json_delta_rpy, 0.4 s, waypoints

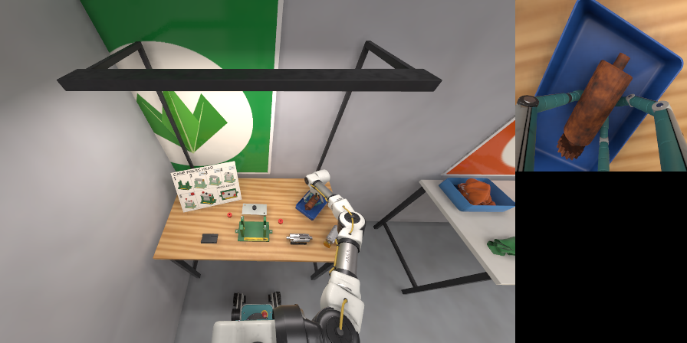R 708 -405 16, 0 0 -100, 71 71 0, 37, tips 0 -35 199, 14 14 197, -14 14 197. Base. Camera 63 -12 1110, 65 -1 -76, -2 -100 -1

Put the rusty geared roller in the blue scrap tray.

{"arm": {"position": {"x": -0.8, "y": -0.2, "z": -0.4}, "rotation": {"roll": -0.1, "pitch": 0.1, "yaw": 0.0}, "grip": 0.49, "thumb": {"thumb_x": 0.0, "thumb_y": -13.1, "thumb_z": 1.1}, "index": {"index_x": 29.7, "index_y": 10.6, "index_z": 2.9}, "middle": {"middle_x": -29.7, "middle_y": 10.6, "middle_z": 2.9}}, "base": {"forward": -0.2, "left": 0.0, "turn_left": 0.0}}
